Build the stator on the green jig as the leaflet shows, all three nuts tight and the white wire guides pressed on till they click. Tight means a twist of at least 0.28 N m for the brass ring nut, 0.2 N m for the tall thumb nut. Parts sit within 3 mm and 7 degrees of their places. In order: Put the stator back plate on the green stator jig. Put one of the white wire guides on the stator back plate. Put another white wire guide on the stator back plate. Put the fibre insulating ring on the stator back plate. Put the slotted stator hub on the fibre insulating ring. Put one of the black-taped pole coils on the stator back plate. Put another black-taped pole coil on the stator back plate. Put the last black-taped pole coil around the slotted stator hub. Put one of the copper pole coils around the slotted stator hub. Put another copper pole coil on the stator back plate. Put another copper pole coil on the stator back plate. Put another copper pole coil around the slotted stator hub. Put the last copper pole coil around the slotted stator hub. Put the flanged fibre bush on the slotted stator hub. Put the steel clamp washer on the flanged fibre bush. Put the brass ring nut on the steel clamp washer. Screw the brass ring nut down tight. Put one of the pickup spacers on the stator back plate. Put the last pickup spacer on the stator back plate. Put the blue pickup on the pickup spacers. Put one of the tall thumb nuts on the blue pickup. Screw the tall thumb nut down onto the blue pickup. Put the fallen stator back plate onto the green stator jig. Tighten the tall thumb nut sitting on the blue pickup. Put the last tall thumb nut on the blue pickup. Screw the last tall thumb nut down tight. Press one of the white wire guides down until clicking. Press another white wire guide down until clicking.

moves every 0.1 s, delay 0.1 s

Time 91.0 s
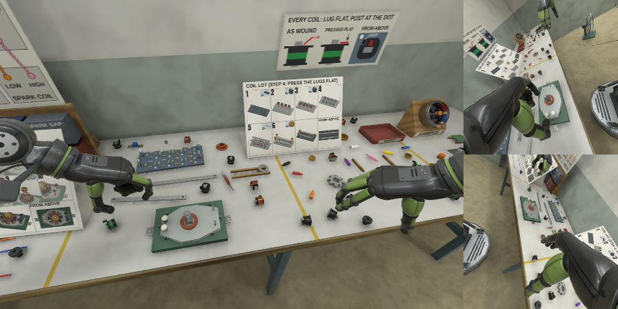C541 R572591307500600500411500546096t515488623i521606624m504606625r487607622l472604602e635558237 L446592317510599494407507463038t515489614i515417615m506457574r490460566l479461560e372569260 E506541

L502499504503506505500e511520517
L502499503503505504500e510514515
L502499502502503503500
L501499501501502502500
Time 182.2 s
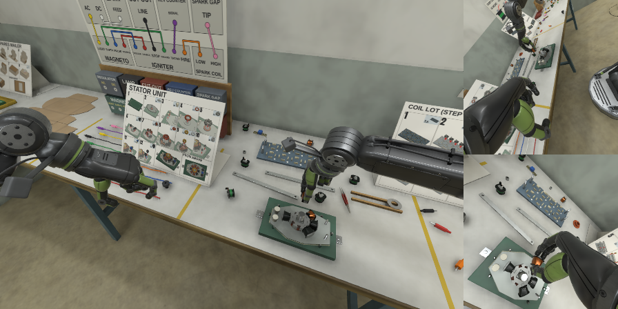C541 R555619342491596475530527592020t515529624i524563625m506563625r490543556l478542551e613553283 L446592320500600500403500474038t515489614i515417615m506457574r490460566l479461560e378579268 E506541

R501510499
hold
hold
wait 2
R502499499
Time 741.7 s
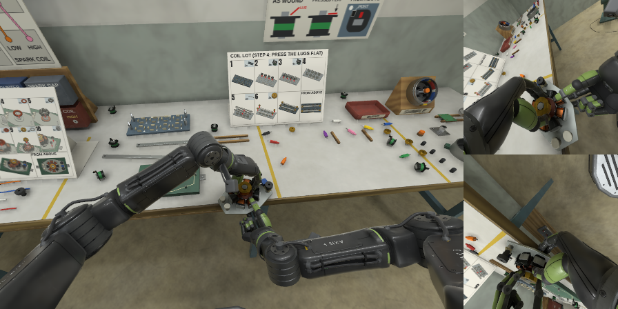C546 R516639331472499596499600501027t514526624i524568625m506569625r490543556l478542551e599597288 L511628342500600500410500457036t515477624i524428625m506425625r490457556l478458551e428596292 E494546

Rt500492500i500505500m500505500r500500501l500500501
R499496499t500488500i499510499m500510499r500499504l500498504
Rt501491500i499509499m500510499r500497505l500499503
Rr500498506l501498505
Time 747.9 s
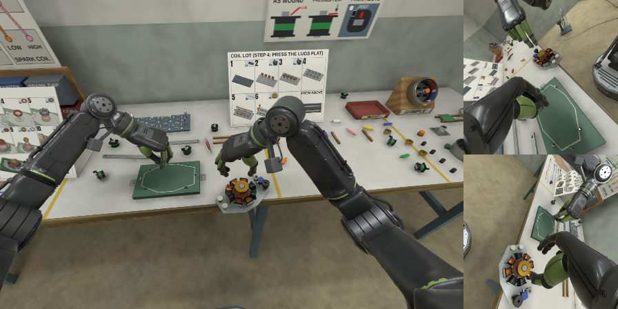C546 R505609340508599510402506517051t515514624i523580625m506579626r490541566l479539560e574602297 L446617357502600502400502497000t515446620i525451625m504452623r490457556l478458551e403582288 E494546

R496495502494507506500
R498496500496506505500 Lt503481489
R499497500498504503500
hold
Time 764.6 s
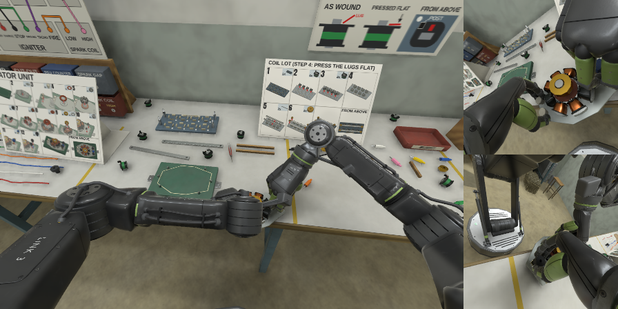C546 R537630327500600500423500436017t515530624i524561626m505563625r490543556l478542551e599594289 L502635322500600500532500405035t515478624i524432625m506426626r490457556l478458551e433587299 E494546

hold
hold
Rt502525491
hold
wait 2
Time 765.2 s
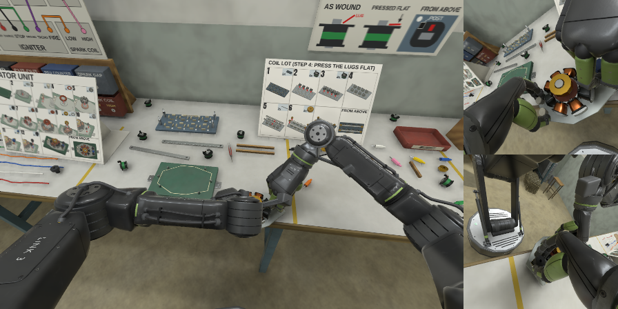C546 R537630327500600500423500436017t515530624i524561626m505563625r490543556l478542551e599594289 L502635322500600500532500405035t515478624i524432625m506426626r490457556l478458551e433587299 E494546

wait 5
Lt502476493
hold
hold
Lm500517494
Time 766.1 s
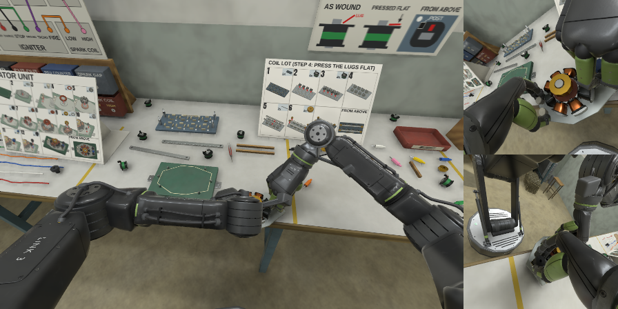C546 R537630327500600500423500436017t515530624i524561626m505563625r490543556l478542551e599594289 L502635322500600500532500405035t515478624i524432625m506426626r490457556l478458551e433587299 E494546

hold
Lt502477494
hold
hold
hold
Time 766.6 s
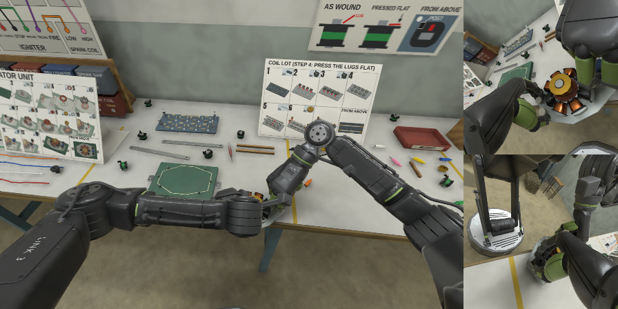C546 R537630327500600500423500436017t515530624i524561626m505563625r490543556l478542551e599594289 L502635322500600500532500405035t515478624i524432625m506426626r490457556l478458551e433587299 E494546

hold
hold
hold
hold
hold
hold
hold
Lt501477494
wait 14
R500496501 L500496501
R501495503500501500500 L500495505500501500500
R502494507500502500500 L501494510500502500500
R502493511500503500500 L501494514501503500500
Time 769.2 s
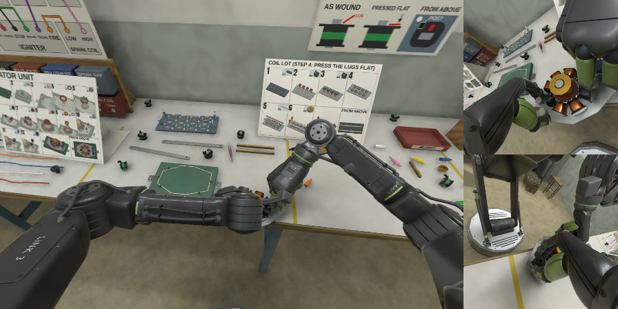C546 R538630328500600500423500437017t515530624i524561626m505563625r490543556l478542551e599594290 L502634324500600499531499405035t515478624i524432625m506426626r490457556l478458551e433586299 E494546

R501491515500504500500 L501492519501503500500
R500490517501504500500 L499490523501504500500
R496489518501504500500 L495489524501504500500e495486505
R492488517500504500500t502525491i497483493 L491489523501504500500e491487504
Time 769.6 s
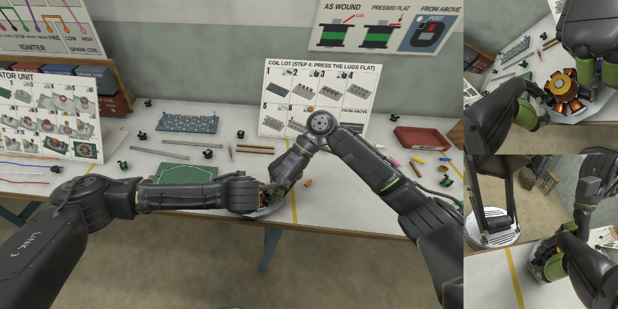C546 R538627336500600500419500441017t515530624i524561626m505563625r490543556l478542551e597592292 L502632334500600499526499404035t515478624i524432625m506426626r490457556l478458551e433583301 E494546

R488488516500504500500 L487490521501505500500e487488502
R484489514500504499500 L483490520501505500500
R481490512501505500500 L480491518501504500500
R480492509501505500500 L479492515501504500500
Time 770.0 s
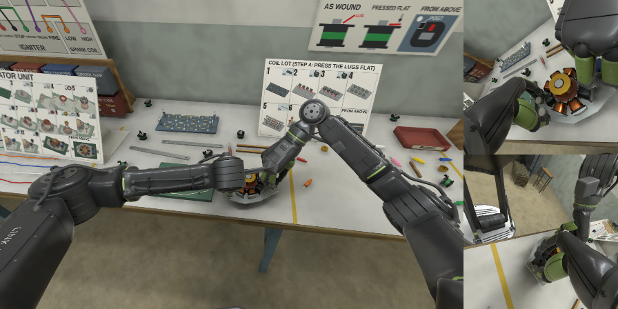C546 R533624343500600499415500447016t515530624i525560626m505563625r490543556l478542551e591590298 L497628343500600499519499402034t515478624i524432625m506426626r490457556l478458551e427578301 E494546

R478494506500504500500 L478494512501504500500
R477495504500504500500 L476496510501505500500
R475496502501504500500 L475497508501505500500
R474497500501504500500 L474497506501504500500
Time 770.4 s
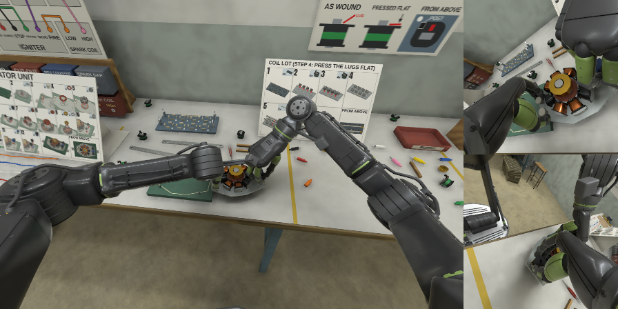C546 R523623346500600499412500453016t514530624i525560626m505563625r490543556l478542551e585590301 L487627349500600500513500401034t515478624i524432625m506426626r490457556l478458551e418576299 E494546

R474498499500505500500 L474498505500504500500
R474498499500505500500 L474499505500504500500e478493491
R474498498501504500500 L474499504501504500500
R473498498501504501500 L473498504501504500500i498508498
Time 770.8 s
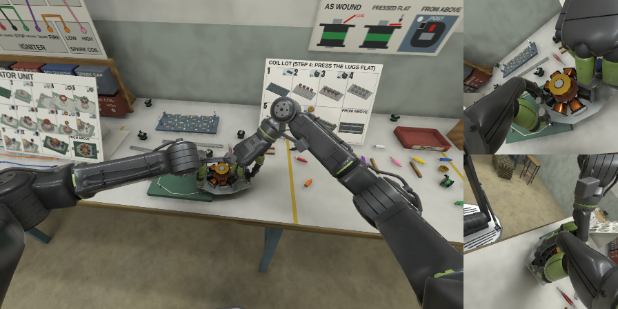C546 R512623347501600500409500459016t514530624i525560626m505563625r490543556l478542551e579591304 L476628352500600499506499400034t515478624i524432625m506426626r490457556l478458551e409574295 E494546

R474497498500504501500 L474498504501505500500
R475497498500504500500 L475498504501505500500
R475497498500505500500 L475498504501504500500m500517493
R475497499500505500500 L475497505500504501500
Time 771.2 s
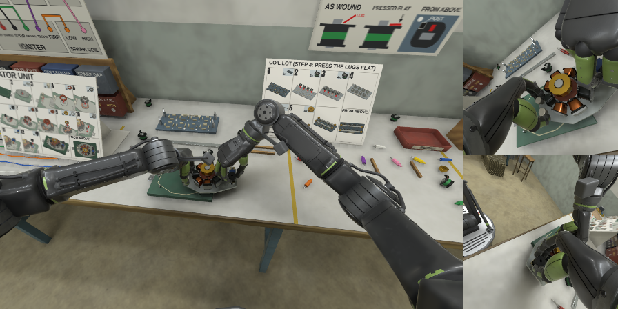C546 R500623347500600500406500465016t514530624i525560626m505563625r490543556l478542551e572592305 L465628354500600500499500400034t515478624i524432625m506426626r490457556l478458551e400572290 E494546

R475497499501504500500 L476497505500504501500
R475497499501504501500 L476496505501504500500e486492490
R476496499500504501500t504525492m501488495 L477497504501504500500m499517494
R477496499500504500500 L477496505501504500500
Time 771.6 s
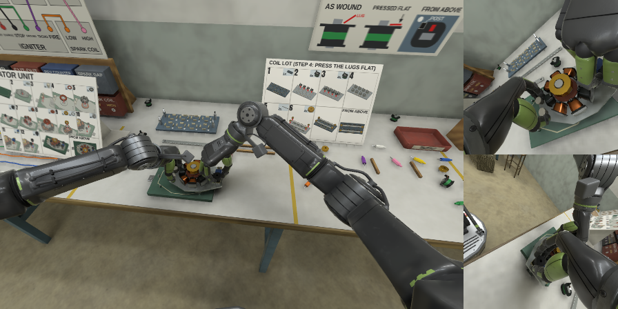C546 R489623347500600500404500471016t514530624i525560626m505563625r490543556l478542551e565592306 L454628357500600499493499400034t515478624i524432625m507426625r490457556l478458551e393570285 E494546

R480496499500504500500 L481496504501504500500
R485496499501503500500 L485496503501503500500
R491496499501502500500 L490497502501502500500
R495496499t505526491 L494497501
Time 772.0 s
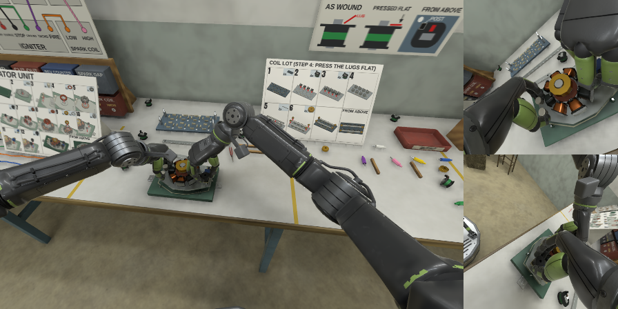C546 R481623347501600500403501476017t514530625i525560626m507563625r490543556l478542551e559591308 L446628359501600500487500401034t515478624i524432625m506426625r490457556l478458551e389568281 E494546

R498497498 L497497500
R501497498500500501500
hold
hold
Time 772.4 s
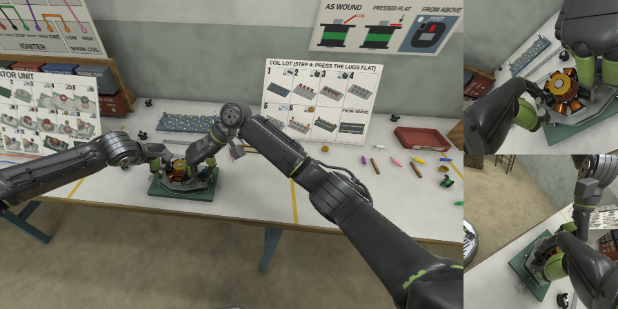C546 R479623347500600500403500477017t514530625i525560626m507563625r490543556l478542551e557591308 L445628359501600500487500401034t515478624i524432625m506426625r490457556l478458551e388568280 E494546

hold
hold
Rt506526490
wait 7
Lt501477493
hold
Lt500477494
Rt506525491m499487494 Lm500517493
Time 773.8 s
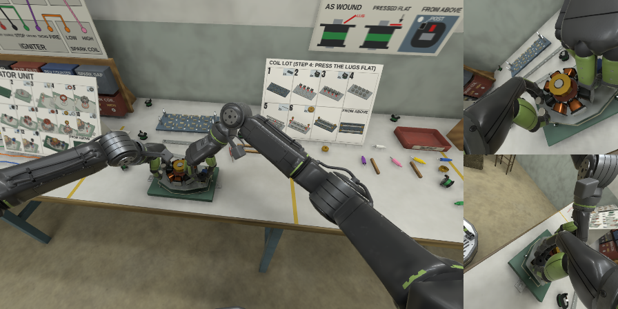C546 R479623347500600500403500477017t515530625i525560626m507563625r490543556l478542551e557591308 L445628359501600500486500401034t515478624i524432625m506426625r490457556l478458551e388568280 E494546

Lt501477494
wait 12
Rt507525491
hold
hold
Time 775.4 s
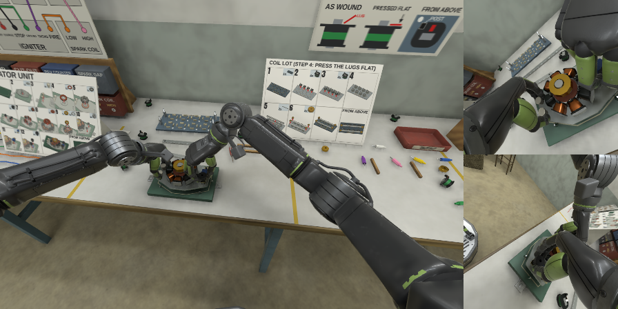C546 R479623347500600500403500477017t516530625i525560626m507563625r490543556l478542551e557591308 L445628359501600500487500401034t515478624i524432625m506426625r490457556l478458551e388568280 E494546

hold
hold
hold
hold
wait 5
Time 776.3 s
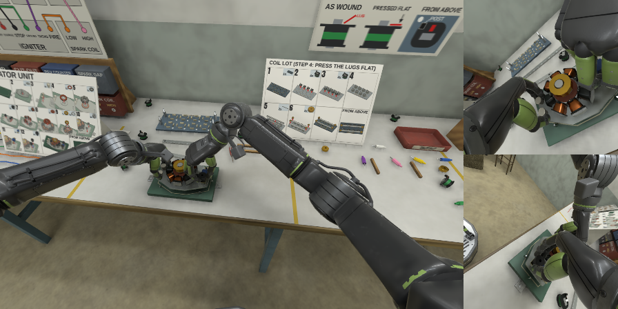C546 R479623347500600500403500477017t516530625i524561626m507563625r490543556l478542551e557591308 L445628359501600500486500401034t515478624i524432625m506426625r490457556l478458551e388568280 E494546

hold
hold
hold
hold
Rt504525491i496484494
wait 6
R503498498 L501497498501499501500
R504500498501499501500 L502498497501499502500
R505501498 L502499497
R505500498500499501500 L502500498501499501500
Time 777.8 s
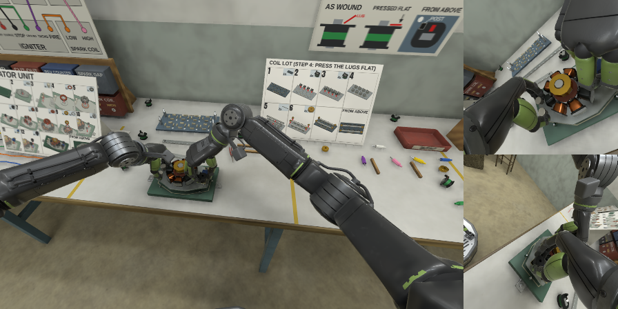C546 R480624347499600501403499476017t516530625i524561626m507563625r490543556l478542551e558592307 L445628359499600500487500401034t515478624i524432625m506426625r490457556l478458551e388568281 E494546

R503500499500499501500 L501501498
R503502499 L501502498
R502502498 L500502499
R502502498 L501502499
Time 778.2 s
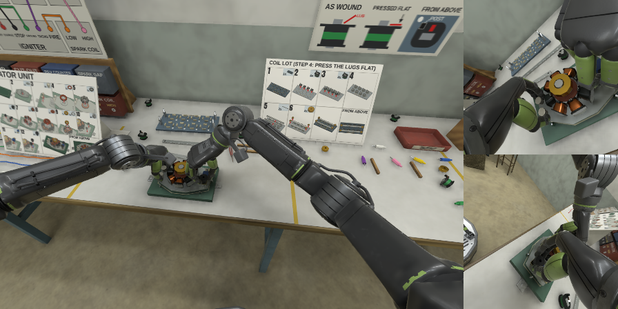C546 R480626347498600501403499475017t516530625i524561626m507563625r490543556l478542551e558593307 L445630359499600500488500401034t515478624i524432625m506426625r490457556l478458551e389569281 E494546

R502502498 L501502499
R503502499 L501502499
R503501499 L501501499
R502500498 L501500499t500477494
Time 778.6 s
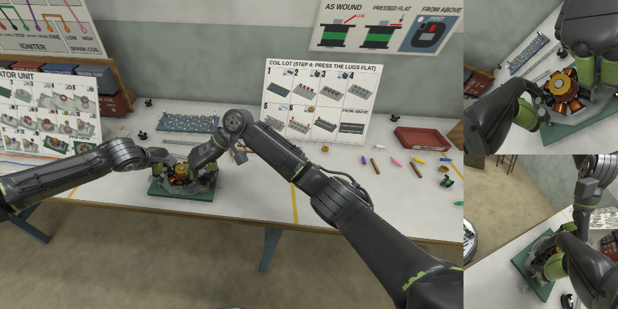C546 R480628347498600501403499476017t516530625i524561626m507563625r490543556l478542551e558593306 L445632359499600500488500401034t515478624i524432625m506426625r490457556l478458551e389570281 E494546

hold
hold
hold
hold
Rt503525491i498484494m499487494
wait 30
Rt505525490
hold
hold
hold
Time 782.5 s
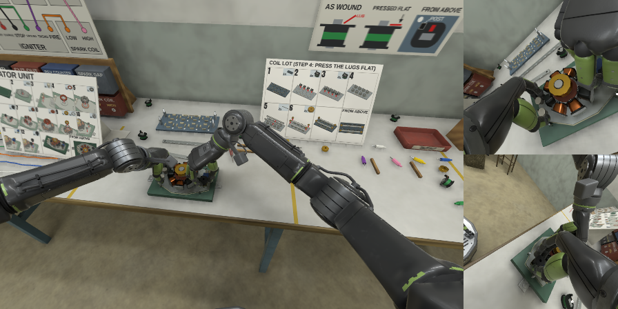C546 R480628347498600501403499476016t516531624i526560626m507563625r490543556l478542551e558594306 L445632359499600501488500401034t515478624i524433625m506427625r490457556l478458551e389570281 E494546

hold
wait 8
Rt504524491m499486493
hold
hold
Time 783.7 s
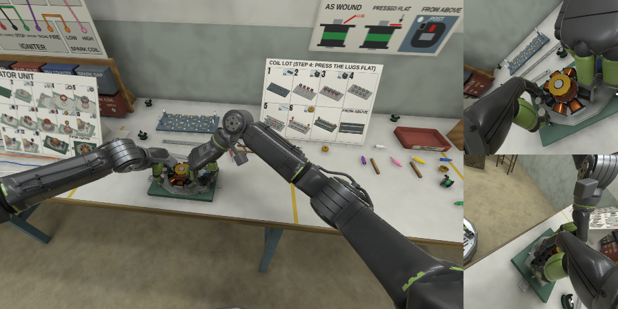C546 R480628347498600501403499476016t517531624i526560626m506563625r490543556l478542551e558594306 L445632359499600501488500401034t515478624i524433625m506427625r490457556l478458551e389570281 E494546

hold
L500498499
R502500499t502518494i496488496m500490495 L500499499t500482496i499505499m500513496
Rt501506499i499496499m500496499 Lt500494499i500502500m500504499
Rt500499500i500501500m500501500 L501498498t500501500i500499500m500499500
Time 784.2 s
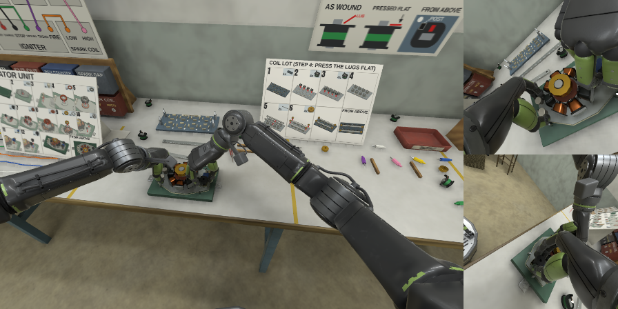C546 R480628347498600501403498475017t517530624i525561626m506563625r490543556l478542551e558594306 L445632359499600501488501401034t515478624i524433625m506426625r490457556l478458551e389570281 E494546

Rt500497500i501503500m500503500 L501496499t500503500i500497500m500497500
R502499498t500496500i500504500m500505500 L501493499t500505500i499495500m500496500
R502498498t500492500i500510499m500509500r500500503l500498504 L501487499t500508500i499488500m500493499r500502503l500502504
Rt499495500i498508499r500499504l500499503 L501481499i499488500m501493499r500502506l500501503
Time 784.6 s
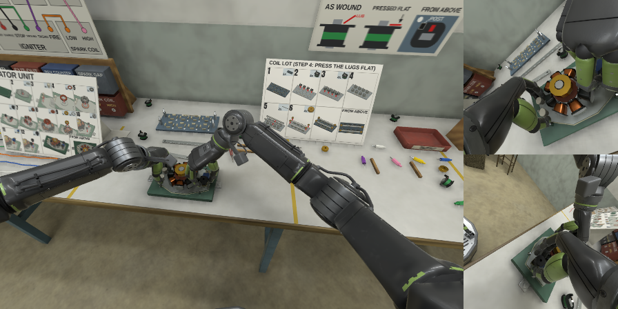C546 R480628347498600501403499476025t516526625i526565626m506568625r490543556l478542551e558594306 L445631359499600501488501401044t515483624i524427625m506421626r490457556l478458551e389570281 E494546

R501498499t499498500i498504500m500502500r500498507l501498506 L501472499t500503500m501498500r500502506l501502505e498486502
Rm501498500r500499504l501500503 L501466499i500499500m500502500r500500502l501500503e498482503
Rr500501503l500500503 L501476499r500500502l500500503
Rr500500502l500500502 Lr500500502l500500502
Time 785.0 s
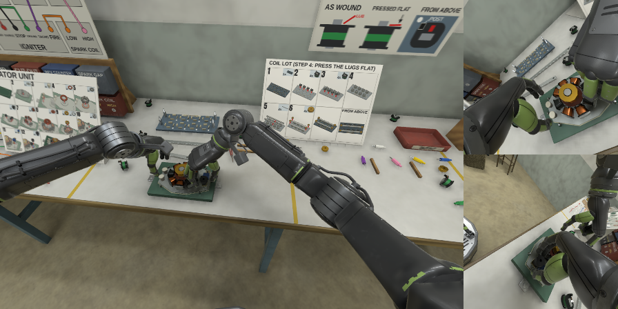C546 R480628347498600501403499475034t516523625i524571626m506571625r490541563l478540556e558594307 L445619359499600501488501401055t515488624i523418625m506418625r490459562l478460556e388564281 E494546

Rr500500502
Lr500500502l501500501
Rr500499501l501500501 Lr500500502l501500501
R501498499
R502498499r500499501 L502499499l500501501
R503499499l500499501 L503498500
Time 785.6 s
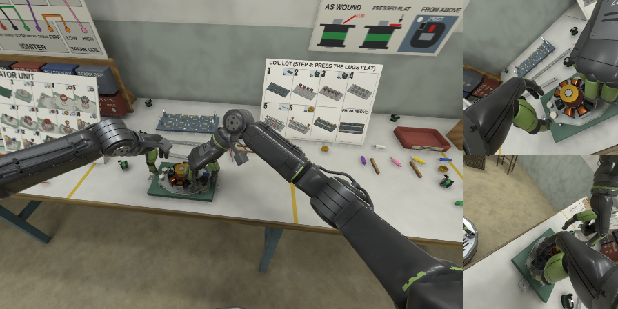C546 R480628347498600501403499475033t516523625i524571626m507571625r490540565l479540559e558594307 L445618359499600501488501401054t515488624i523419625m506419625r490459565l479460559e387563281 E494546

hold
hold
hold
R501496499 L501499499500501500500t500495500i500505500m500504500
R501493499500499500500 L502498498501503499500
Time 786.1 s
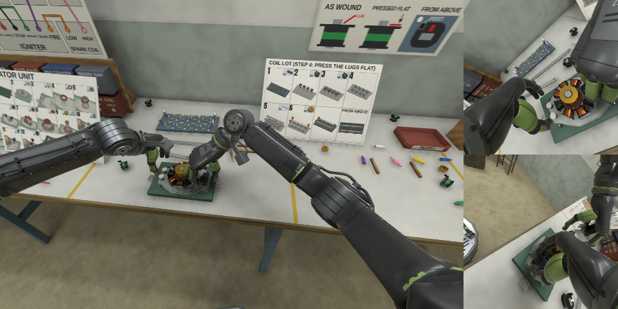C546 R481628347498600501403499475033t516523625i524571626m507571625r490540566l478539560e558594307 L446618359499600501488501401054t515488624i523419625m506419625r490460566l478461559e388563282 E494546

R498494500500492499500 L503497498501506498500t500495500i500505500m500504500
R496498499499485498500 L504497498502509498500t500496500i500505500m500504500
R497499499500482499500 L504496499502513497500t500497500i500505500m500504500
R499499499500482500500 L505496498502515496500t500497500i500504500m500504500
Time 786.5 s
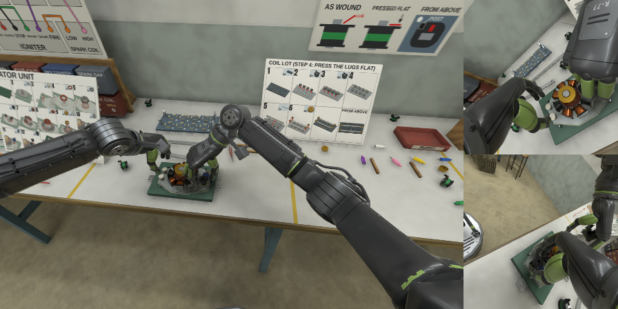C546 R480626347500600500407500464033t516523625i524571626m507571625r490540566l478539560e554590309 L446617359501600503479503402042t515482624i523425625m506424625r490460566l478461559e386563280 E494546

R501499498500482500500 L506495498503516496500t500497500i500504500m500504500
R502499498500483500500 L507495498503516496500t500496500i500504500m500504500
R501500499500490500500 L507495498503516496500t500496500i500504500m500504500
R501501499 L506496498503515496500t500496500i500504500m500504500
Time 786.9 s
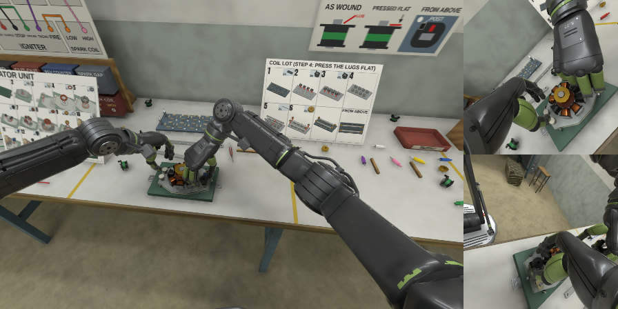C546 R480626347500600500420500440033t516523625i524571626m507571625r490540566l478539560e547585311 L449616358508600505457508410033t515478624i523431625m506429625r490460566l478461559e384563278 E494546

L506497498503515496500t500496500i500504500m500504500
L506497498503516496500t500496500i500504500m500504500
L506497499503516496500t500496500i500504500m500504500
L507497499503516496500t500496500i500505500m500504500
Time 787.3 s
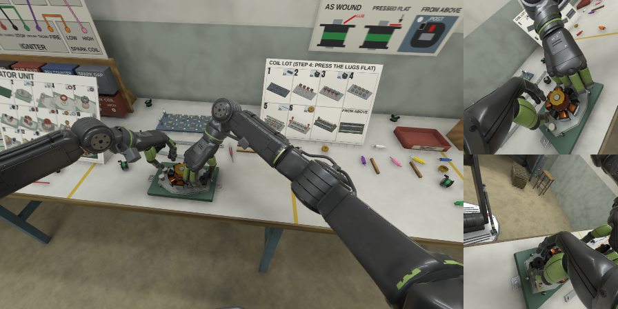C546 R479627347500600500421500438033t516523625i524571626m507571625r490540566l478539560e547585311 L452615358515599507438515423023t515473624i523436625m506435625r490460566l479461559e384565277 E494546

L507498498503516496500t500496500i500505500m500504500
L506498498503516496500t500496500i500505500m500504500
L507498498503516496500t500496500i500505500m500504500
L507499498503516496500t500496500i500505500m500504500e509508508
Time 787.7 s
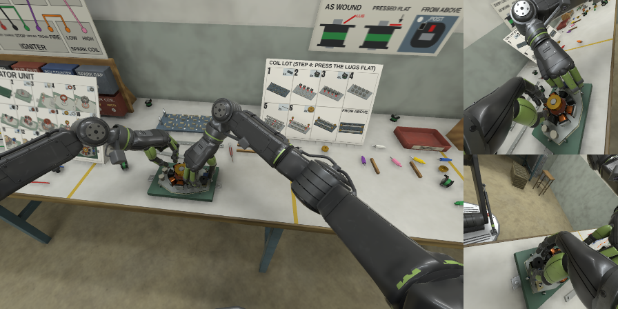C546 R479627347500600500421500439033t516523625i524571626m507571625r490540566l478539560e547585311 L454614358523597507422523441013t515468624i523442625m506440625r490460566l479461559e386569278 E494546

L506500499503516496500t500496500i500505500m500504500
L507500499503516496500t500496500i500505500m500504500
L507501498503516496500t500496500m500504500
L507500499503516496500t500496500m500504500
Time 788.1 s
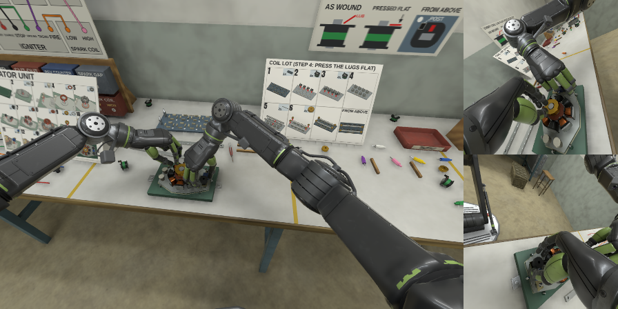C546 R480627347500600500421500439033t516523625i524571626m507571625r490540566l478539560e547585311 L457614358531595505412530463002t515463624i524448626m506445625r490460566l478461559e390573281 E494546

L507500499502516496500t500496500m500504500
L507501498502516496500t500498500m501500500
L507501499503516496500t500495498i499503499m500502499
L507501499503515496500t501490497i499505498m500504498r500500497l501499498
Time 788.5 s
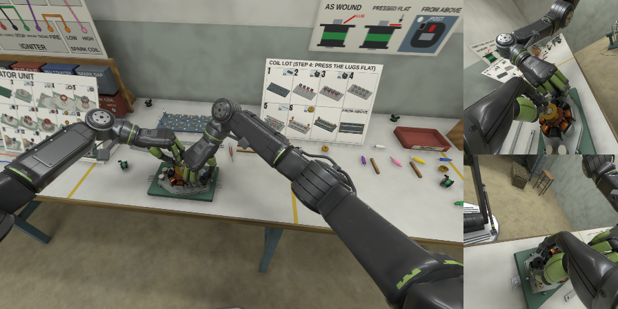C546 R479627347500600500421500439033t516523625i524571626m507571625r490540566l478539560e547585311 L460615357537593500408537486000t515460625i524449626m506449625r490460566l479461559e397576286 E494546

L506501499502513497500t501486495i498507497m499507497
L505501499502510498500r500500497l501500497
L504499498502507498500r500500497l500500498
L503500498501505499500r500500497l500500498
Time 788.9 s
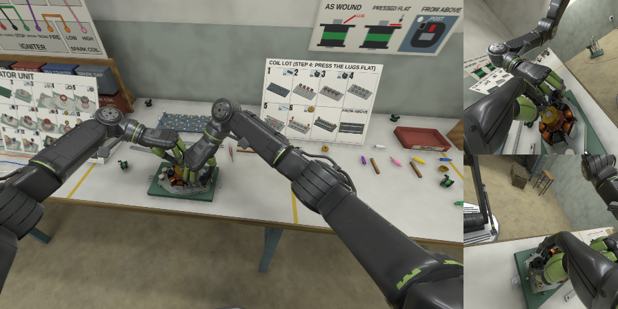C546 R479627347500600500421500439033t516523625i524571626m507571625r490540566l478539560e547585311 L462616357542591496409542506000t515457624i524450625m506451624r490460563l479460557e405578292 E494546

L503504498r500500497l500500498
L502507498r500499497l501499498
L501508498l500499498
L501506499r500499498l500499498
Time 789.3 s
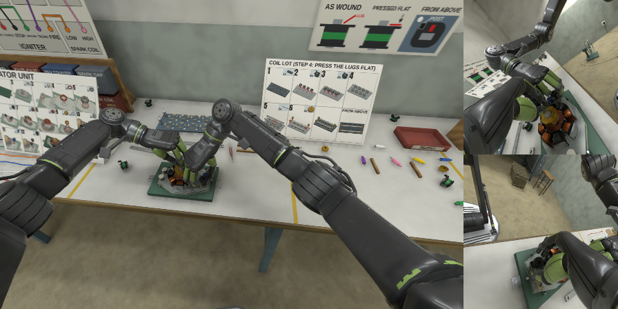C546 R479627347500600500421500439033t516523625i524571626m507571625r490540566l479539560e547585311 L463618357543590495410543511000t515457624i523450625m506451624r490459559l479460554e408578293 E494546

Rl501500500 L502504499r500499498l500499498
L502503499
Lr499499499l500499499
L501503498r499499499
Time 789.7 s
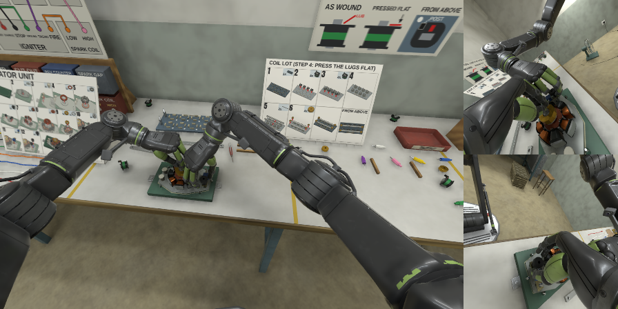C546 R479627347500600500421500439033t516523625i524571626m507571625r490540566l479539560e547585311 L463619357543590495410543511000t515456623i524450625m506451625r490458557l479459552e409579294 E494546

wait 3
Rt499506500i500493500m500495500
hold
Rt500506500i500493500m500495500
Rt500500499i500493499m500495500
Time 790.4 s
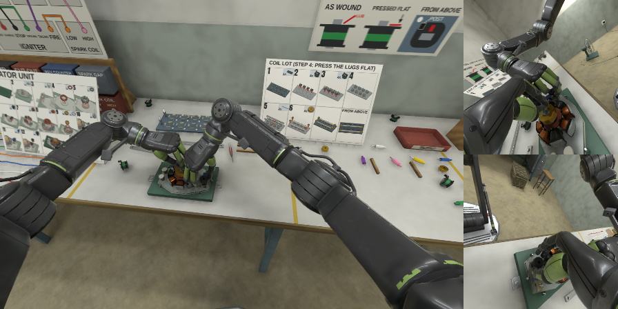C546 R479627347500600500421500439026t515526625i524566626m507567625r490540566l479539560e546585311 L463619357543590495410543511000t515456623i524450625m506450625r490457556l478458551e408579294 E494546

Ri500493499m500495500
Ri500494500m500495500 Lm500505497
Ri499500500m500495500
Rt501513498i499495498m499496498r500500499l500500499
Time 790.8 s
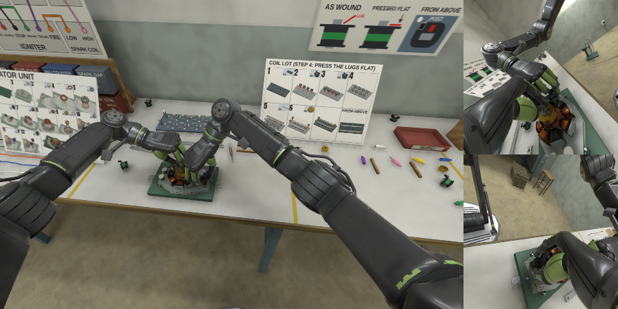C546 R479627347500600500421500438021t515524624i524559626m507561626r490540566l479539560e546585311 L463619357543590495410543511000t515456623i524449626m506450625r490457556l478458551e408579294 E494546

Rt502525493i498490496m499491495r500500497l500500497
Rt503529490i498487495m499489494
Rt503530489i497486494m499487494r500500497l501500497
R500498499500500500500t503531488i497485493m499486493r500500497
Rt503530488l501501498
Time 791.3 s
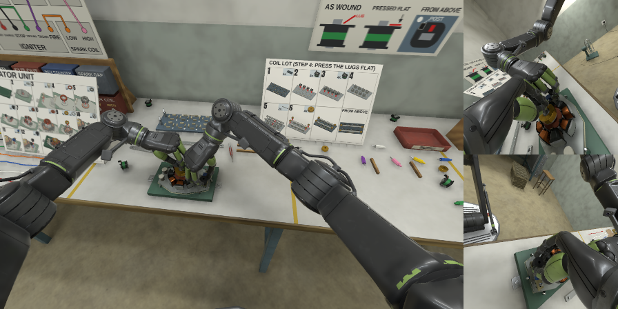C546 R479627347500600500421500438017t515528624i524559625m506560625r490540563l479539557e546585311 L463619357543590495410543511000t515456623i524449626m506450624r490457556l478458551e408579293 E494546

R500498500500501500500i497485494r500500497l500500498
R501498500500506500500
R501498500500511501500r500501497l500500498
R501498501500513501500e512505499
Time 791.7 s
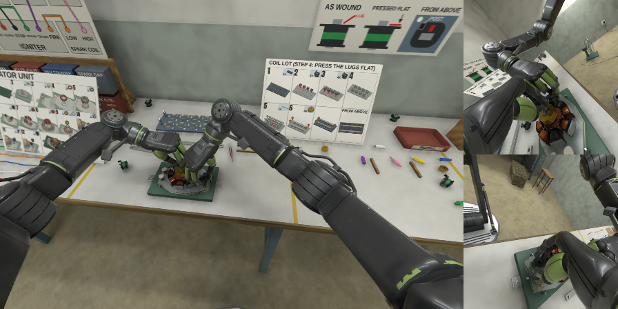C546 R480627347501600500419501441016t515528624i524558625m505560625r490540559l479539554e547586311 L463619357543590495410543511000t515455623i524449626m506450624r490457556l478458551e408579294 E494546

R501498501500513500500 L502502498
R501498501499508500500r500501499l500501499
R501498500499503500500
R500498500
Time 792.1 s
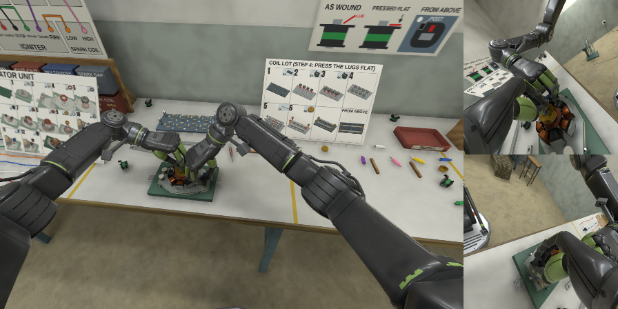C546 R480627347500600500411500454016t514529624i524559625m505561625r490541557l479540552e552588310 L462620358543590495410543510000t515455623i524449626m506450624r490457556l478458551e409579294 E494546

Ri497484493r499501499l500501499
R500498500500502500500
R500498500500508500500
R501498500500513500500r500502499l500501500
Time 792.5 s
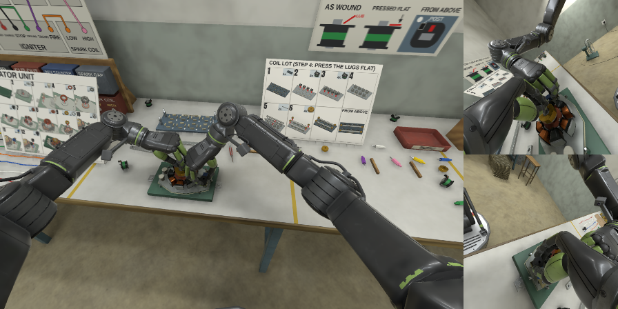C546 R480627347500600500410500456016t514529624i524559625m505561625r490542556l478541551e553589310 L462620358543590495410543511000t515455623i524449626m506450624r490457556l478458551e409579294 E494546

R501498500500510500500
hold
R501498500500501500500
hold
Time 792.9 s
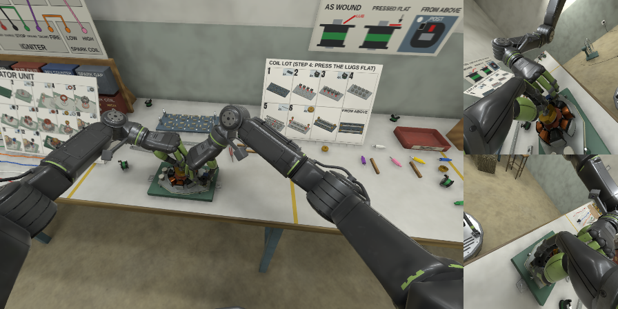C546 R479627347500600500405500468016t514529624i524559625m505561625r490543556l478542551e555591308 L463620357543590495410543511000t515455623i524449626m506450624r490457556l478458551e409579294 E494546

R501498500500501500500
R501498500500508500500
R501498500500514500500
R501498500500510500500
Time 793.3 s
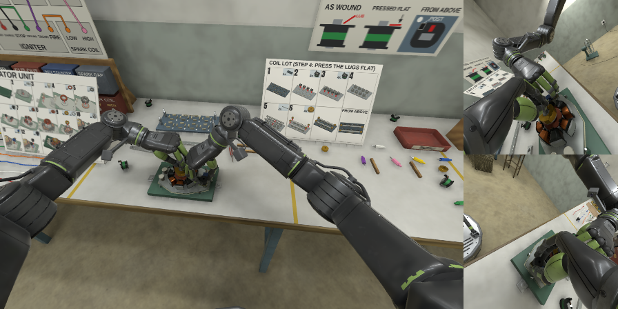C546 R479627347500600500404500473016t514529624i524559625m505561625r490543556l478542551e556591308 L463620357543590495410543511000t515455623i524449626m506450624r490457556l478458551e409579294 E494546

hold
hold
hold
R501498500501508500500
